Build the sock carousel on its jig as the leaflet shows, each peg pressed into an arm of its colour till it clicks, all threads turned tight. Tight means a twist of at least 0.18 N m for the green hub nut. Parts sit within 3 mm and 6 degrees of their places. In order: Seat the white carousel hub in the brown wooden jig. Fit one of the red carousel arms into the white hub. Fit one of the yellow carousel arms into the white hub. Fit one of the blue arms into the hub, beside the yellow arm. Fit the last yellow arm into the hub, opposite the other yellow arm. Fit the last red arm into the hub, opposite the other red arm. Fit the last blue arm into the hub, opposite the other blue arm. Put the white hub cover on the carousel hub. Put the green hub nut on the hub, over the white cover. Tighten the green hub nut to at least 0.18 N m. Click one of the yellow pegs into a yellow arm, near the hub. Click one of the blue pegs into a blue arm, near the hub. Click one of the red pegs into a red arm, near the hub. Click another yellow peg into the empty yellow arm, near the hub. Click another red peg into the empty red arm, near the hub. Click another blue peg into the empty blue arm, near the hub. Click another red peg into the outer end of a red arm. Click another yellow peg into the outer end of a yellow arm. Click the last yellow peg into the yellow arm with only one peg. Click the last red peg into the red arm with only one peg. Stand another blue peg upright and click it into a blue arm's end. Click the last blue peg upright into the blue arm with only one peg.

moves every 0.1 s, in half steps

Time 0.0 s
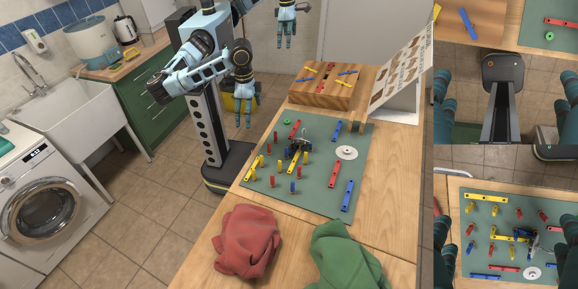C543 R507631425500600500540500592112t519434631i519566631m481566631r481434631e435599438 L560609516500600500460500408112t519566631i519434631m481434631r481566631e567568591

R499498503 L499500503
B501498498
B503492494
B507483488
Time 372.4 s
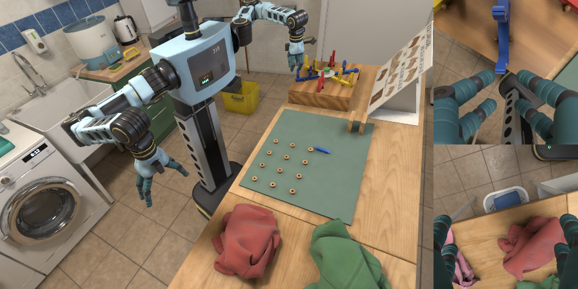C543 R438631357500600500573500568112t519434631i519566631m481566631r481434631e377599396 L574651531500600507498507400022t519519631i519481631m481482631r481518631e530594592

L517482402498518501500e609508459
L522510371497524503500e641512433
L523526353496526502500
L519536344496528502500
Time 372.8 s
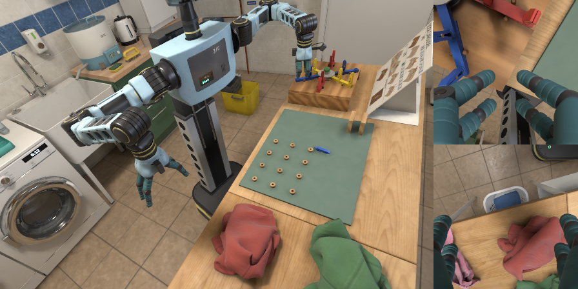C543 R439631357500600500573500568112t519434631i519566631m481566631r481434631e377599396 L578652510500600506484506401022t519519631i519481631m481481631r481519631e552596582

L513540340496528500500
L507540338496528500500
L505540339496528500500
L503540338494528501500
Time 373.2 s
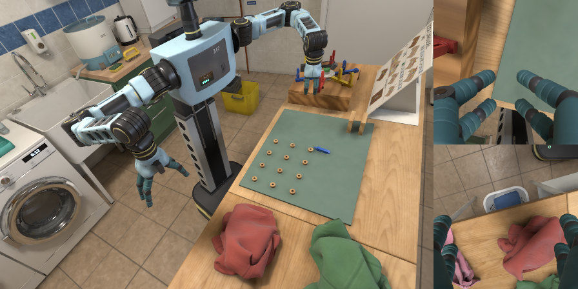C543 R439631357500600500573500568112t519434631i519566631m481566631r481434631e377599396 L580659482499600505468505405022t519519631i519481631m481481631r481519631e572599559

L499540340493528499500
L497540339493528499500e540518347
L492540339493530499500e524518346
L490540339495530498500
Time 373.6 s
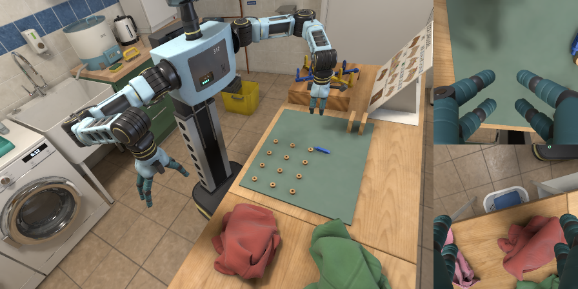C543 R439631356500600500573500568112t519434631i519566631m481566631r481434631e377599396 L579666454499600503453502412022t519519631i519481631m481481631r481519631e581602532

L487540341495528498500
L484538349493526499500
L482538365493524499500
L485540401495518498500
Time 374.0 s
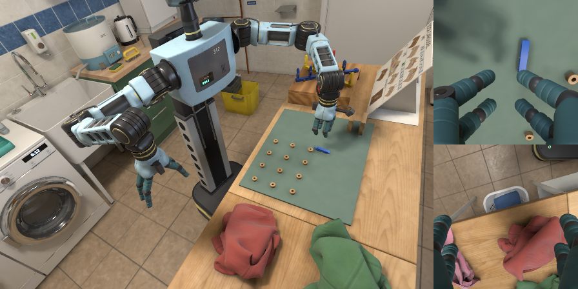C543 R438631356500600500573500568112t519434631i519566631m481566631r481434631e377599396 L576673429499600502440501420022t519519631i519481631m481481631r481519631e578606507

L490542441495512498500
L496530473
hold
hold
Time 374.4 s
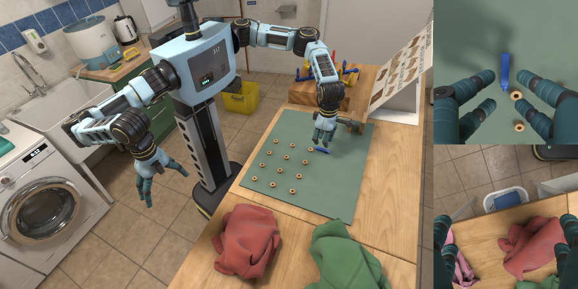C543 R438631356500600500573500568112t519434631i519566631m481566631r481434631e377599397 L575677423499600500437500422022t519519631i519481631m481481631r481519631e575609499

hold
L501500502499500498500
hold
hold
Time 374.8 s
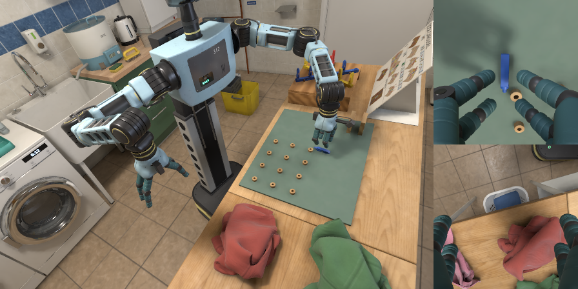C543 R438631356500600500573500568112t519434631i519566631m481566631r481434631e377599396 L575678423500600500437500422022t519519631i519481631m481481631r481519631e575609499

L500514504
L500530504
L500546504
L501554502
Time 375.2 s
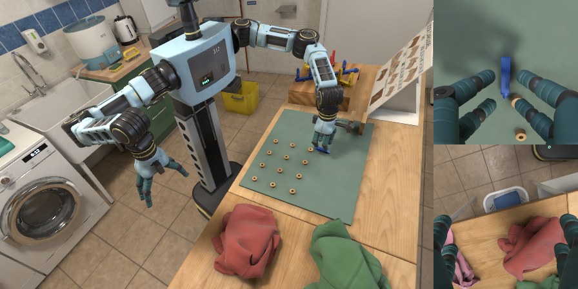C543 R438631356500600500573500568112t519434631i519566631m481566631r481434631e377599396 L576683423500600500437500422022t519519631i519481631m481481631r481519631e574611499

L499552503
L501542502
L499526503
L499512503
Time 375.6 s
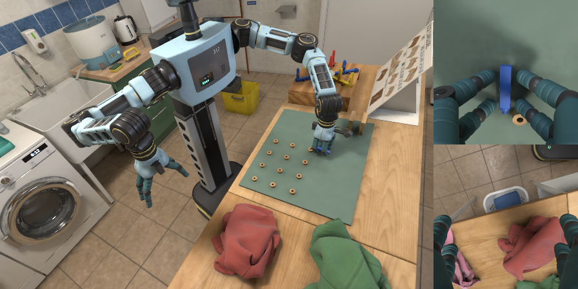C543 R438631356500600500573500568112t519434631i519566631m481566631r481434631e377599396 L576690423500600500437500422022t519519631i519481631m481481631r481519631e573614497

hold
hold
hold
Lt500496500i500505500m500504500r500496500
hold
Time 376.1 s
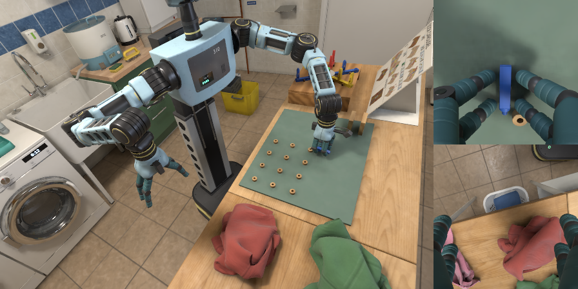C543 R438631356500600500573500568112t519434631i519566631m481566631r481434631e377599396 L576690423501600500437500422019t519517631i519482631m481483631r481517631e573615497

Lt500496500i500506499m500504500r500496500
Lt500496500i500506499m500504500r500496500
Lt500496500i500506499m500504500r500496500
L498502501t500496500m500504500r500496500
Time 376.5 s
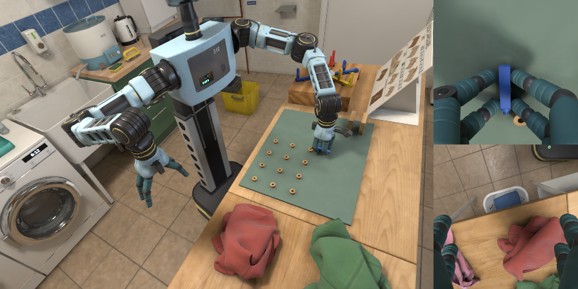C543 R438631356500600500573500568112t519434631i519566631m481566631r481434631e377599396 L576690423501600500437500422012t519512631i519484631m481487631r481513631e573614497

Lt500496500i500506499m500499500r500501500
Lt500499500i500501500m500501500r500499500
Lt500497499i500506498m500507498r500494498
Lt500494497i500512495m500513495r500488495
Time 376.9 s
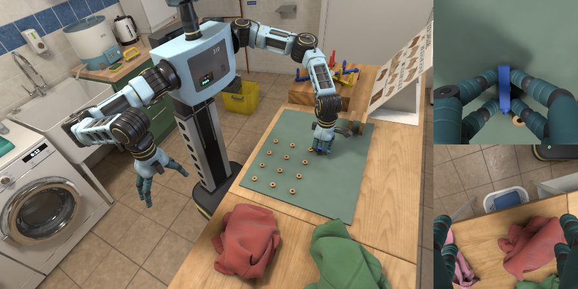C543 R438631356500600500573500568112t519434631i519566631m481566631r481434631e377599396 L576690423500600500437500422009t519511631i519486631m481487631r481512631e573615497

Lt500491496i500515494m500516493r500485494
hold
Lr500487494
Li500514494
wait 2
L499482503
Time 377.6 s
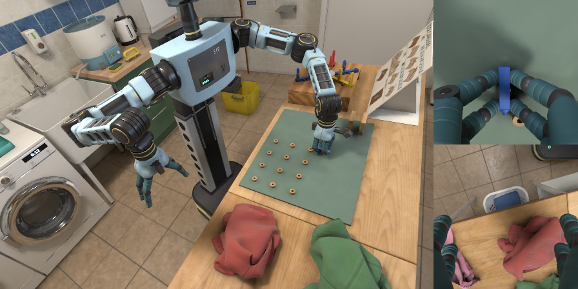C543 R438631356500600500573500568112t519434631i519566631m481566631r481434631e377599396 L576690423500600500437500422007t519510630i519487631m481488631r481511630e573615497

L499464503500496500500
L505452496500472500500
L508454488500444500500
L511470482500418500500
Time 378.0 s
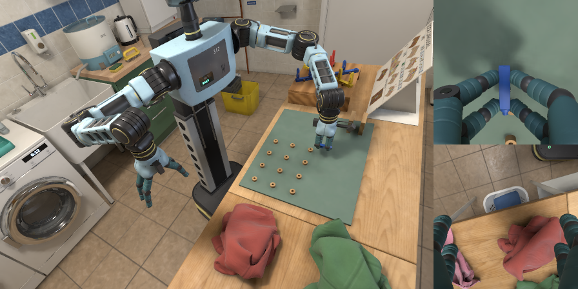C543 R438631356500600500573500568112t519434631i519566631m481566631r481434631e377599396 L576683422500600500453500412007t519510630i519487631m481488631r481511630e573612497

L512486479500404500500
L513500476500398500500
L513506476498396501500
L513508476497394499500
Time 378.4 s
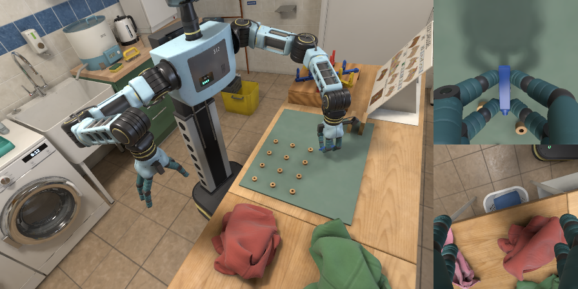C543 R438631356500600500573500568112t519434631i519566631m481566631r481434631e377599396 L579683417500600500512500401007t519510630i519487631m481488631r481511630e571613493

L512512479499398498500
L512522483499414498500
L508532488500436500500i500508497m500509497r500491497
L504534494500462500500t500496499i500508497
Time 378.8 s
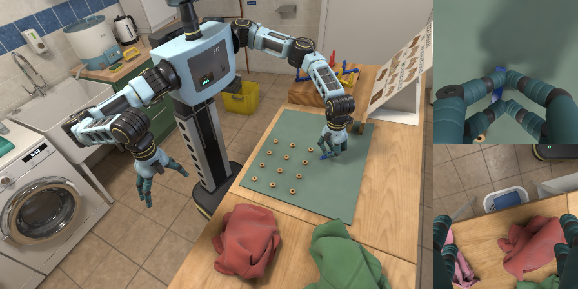C543 R438631356500600500573500568112t519434631i519566631m481566631r481434631e377599396 L581687414500600500557500418000t519506629i519494628m481494629r481506629e568615488

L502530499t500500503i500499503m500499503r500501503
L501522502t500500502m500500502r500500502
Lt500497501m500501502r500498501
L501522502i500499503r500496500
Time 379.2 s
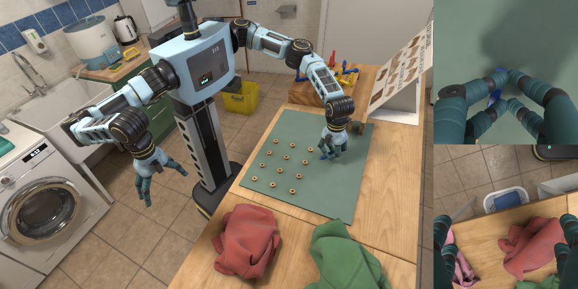C543 R438631357500600500573500568112t519434631i519566631m481566631r481434631e377599396 L581687414501600501561500421000t519507632i519495628m481496630r481509632e566615486

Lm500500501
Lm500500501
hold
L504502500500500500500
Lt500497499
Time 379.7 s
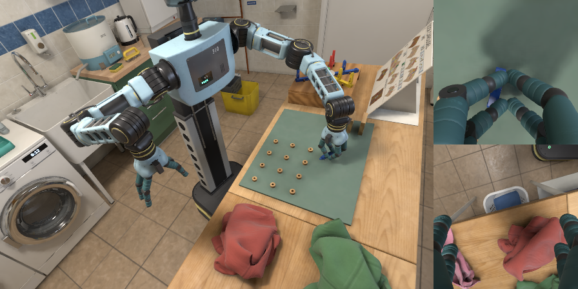C543 R438631357500600500573500568112t519434631i519566631m481566631r481434631e377599396 L581687414501600501561500421000t519507632i519494630m481495631r481508633e566615486

Lt500495498i500498501m500503499r500492497
Lt500492496i500505497m500510495r500487494
R500498504 L500506504t500489494i500511494m500515492r500483491
Lt500496498i500502499m500506497r500493496
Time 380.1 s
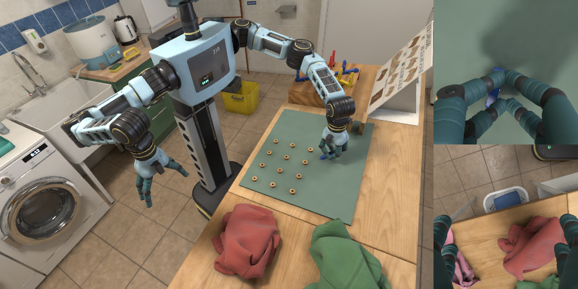C543 R438631356500600500573500568112t519434631i519566631m481566631r481434631e377599396 L581687413501600501562500421000t519504631i519493629m481495631r481506632e566615486

L500494504t500499499i500500501m500503498r500495497
L500476504497502503500t500507500i500494501m500495499r500503499
L503464507491504515500t500514501i500488502m500487500r500511500
L508462512483508530500t500515500i500487501m500485500r500514500
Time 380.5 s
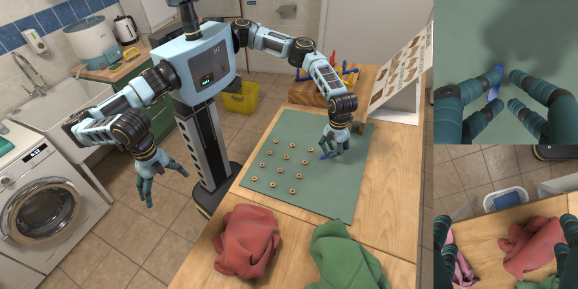C543 R439631356500600500573500568112t519434631i519566631m481566631r481434631e377599396 L581683414496600499561501420013t519514631i519485631m481488631r481512631e568614488

L511468519473512543500r500511500
L514472520466514551500t500504500i500496500m500494500
L516478521462514552500m500498500
L516482521461514553500
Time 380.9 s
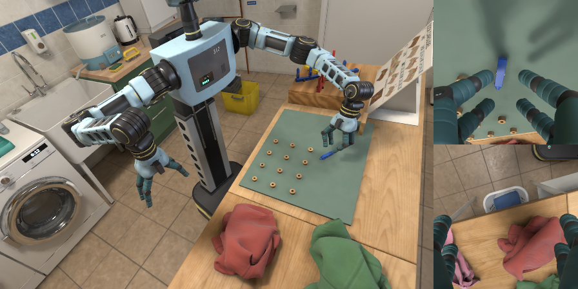C543 R438631357500600500573500568112t519434631i519566631m481566631r481434631e377599397 L583679416468593482554502416025t519521631i519479631m481479631r481521631e572616496

L513494518466512546500t500499500i500501500m500501500r500499500
L509510516474508534500r500499500
L504518509483506521500
L501514506492502510500
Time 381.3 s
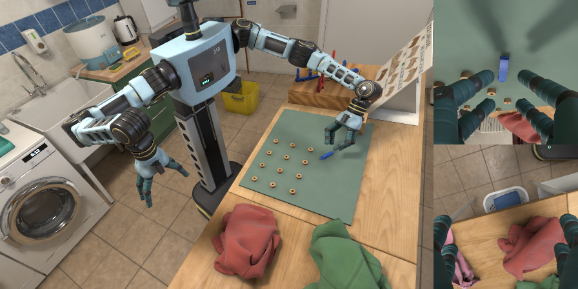C543 R438631356500600500573500568112t519434631i519566631m481566631r481434631e377599397 L584680418449581471549500413024t519520631i519480631m481480631r481520631e571620497

hold
hold
L500500504500500500500
hold
hold
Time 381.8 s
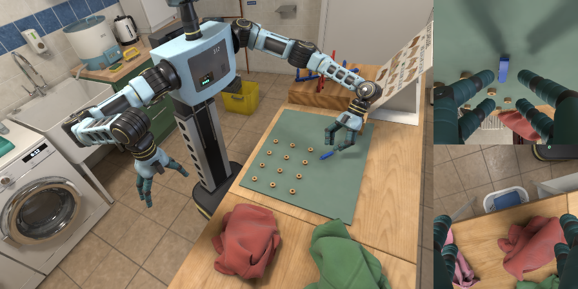C543 R438631356500600500573500568112t519434631i519566631m481566631r481434631e377599397 L584680418448580471549500413024t519520631i519480631m481480631r481520631e570620496

L488508499500506500500
L478516495500512500500
L470524492500516500500
L467528491500512500500
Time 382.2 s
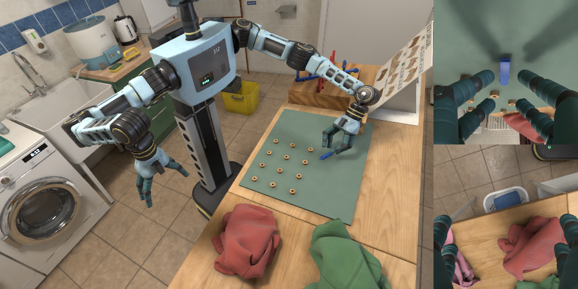C543 R438631356500600500573500568112t519434631i519566631m481566631r481434631e377599397 L581683416446580474543500410024t519520631i519480631m481480631r481520631e568621493

L470528492500508500500
L475526494
L484516499
L492508502
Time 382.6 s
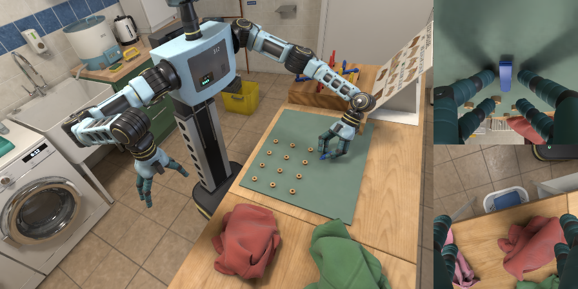C543 R438631356500600500573500568112t519434631i519566631m481566631r481434631e377599397 L577687415446580476541500409023t519520631i519480631m481480631r481520631e566622490

hold
Lt500495500i500505500m500505500r500495500
hold
Lm500505500r500495500
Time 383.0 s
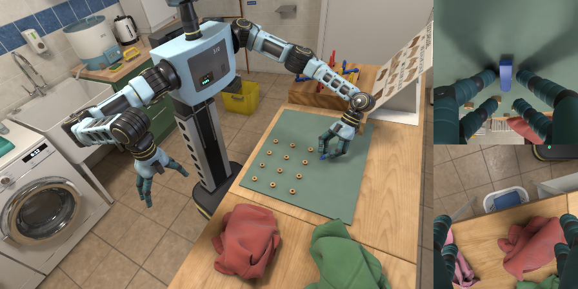C543 R438631356500600500573500568112t519434631i519566631m481566631r481434631e377599396 L577687415446580475541500409020t519518632i519482631m481484631r481516631e566622490

Lt500494500i500506500m500505500r500495500
Lt500494500m500505500r500495500
Lt500493499i500506499m500505500r500495500
Lt500493499i500507499m500505500r500495500
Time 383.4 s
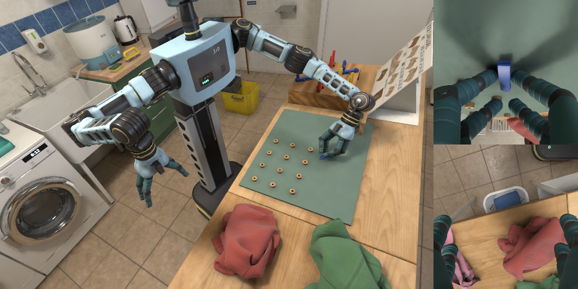C543 R438631357500600500573500568112t519434631i519566631m481566631r481434631e377599396 L577687415446581476541500409012t519512631i519483632m481489631r481510631e566622490

Lt500494499m500505500r500495500
Lt500497500i500504500m500505500r500495500
Lt500499500i500503499m500501500r500499500
Lt500495497i500510496m500507496r500493496
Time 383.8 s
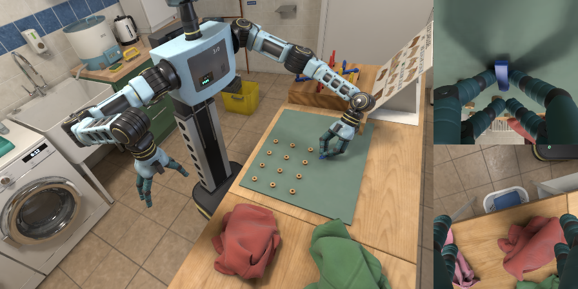C543 R438631357500600500573500568112t519434631i519566631m481566631r481434631e377599396 L577687415446581476541500409009t518509631i519483632m481493631r481507631e566622490

Lt500491496i500517493m500513493r500487493
Lt500489495i500521491m500516491r500484491
hold
hold
L500482500r500485492
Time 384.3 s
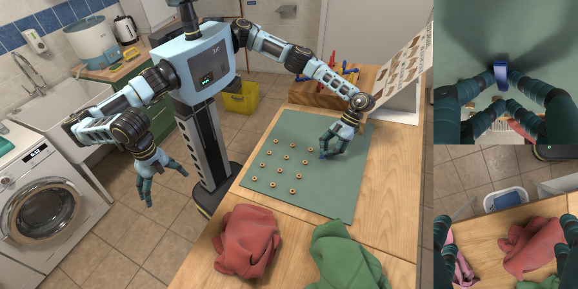C543 R438631357500600500573500568112t519434631i519566631m481566631r481434631e377599396 L577687416446580476541501409007t518507630i519484631m481495630r481505630e566622490

L500460500499500498500
L497430503496502491500t500492496i500518493m500512494r500487493
L493416510495506480500t500496498i500512496m500507497r500492497
L484430518491512462500i500511496m500506497r500493497
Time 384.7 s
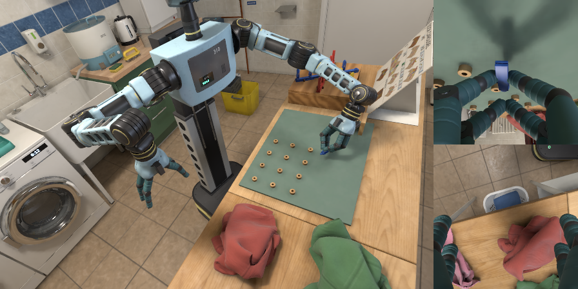C543 R438631356500600500573500568112t519434631i519566631m481566631r481434631e377599397 L577678415450583476540497408007t518508631i519485631m481494630r481506630e571620497

L476456524489516448500t500494497i500512496m500508496r500491496
L470480527489520437500t500492497i500513495m500510495r500489495
L469492528491524432500t500491496i500515494m500512494r500488494
L470496527494526430500t500494498i500510497m500507497r500493497
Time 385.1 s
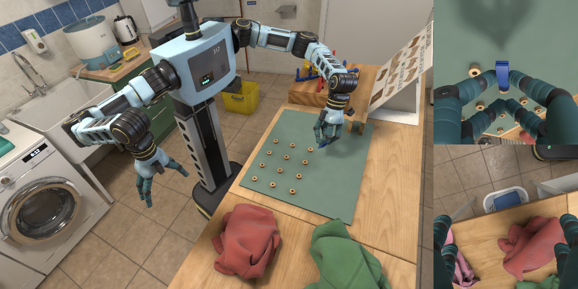C543 R438631356500600500573500568112t519434631i519566631m481566631r481434631e377599397 L573673419479594474526480405007t518508631i519485631m481494630r481506630e577615509

L470498527496526429500
L470500527501526429500t500493497i500512495m500508496r500491495
L470502525502526428500t500492497i500514495m500510495r500489495
L470502525507524429500t500491496i500516494m500512494r500488494
